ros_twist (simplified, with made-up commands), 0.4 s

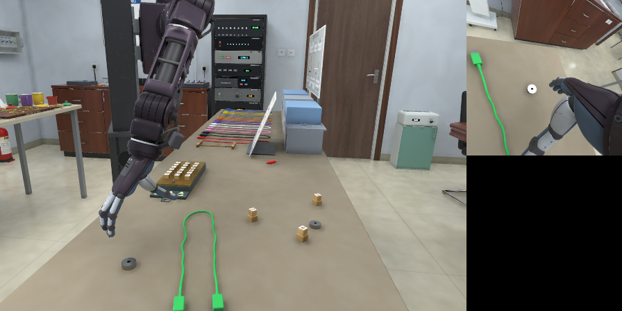R -69 -655 71, 31 1 -95, -91 -30 -30, 81, tips 12 -27 93, 18 105 94, 3 105 95, -10 106 92, -25 102 74. Base. Camera -74 -1239 359, 28 92 -28, 96 -29 1

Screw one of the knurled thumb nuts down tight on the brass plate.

twist: {linear: {x: -0.059, y: -0.077, z: -0.010}, angular: {x: -0.03, y: 0.49, z: 0.22}}
gripper: {position: 0.081}
thumb: {thumb_x: 0.000, thumb_y: 0.000, thumb_z: 0.000}
index: {index_x: 0.000, index_y: 0.000, index_z: 0.000}
middle: {middle_x: 0.000, middle_y: 0.000, middle_z: 0.000}
ring: {ring_x: 0.000, ring_y: 0.000, ring_z: 0.000}
little: {little_x: 0.000, little_y: 0.000, little_z: 0.000}
cmd_vel: {linear: {x: 0.000, y: 0.000}, angular: {z: 0.000}}
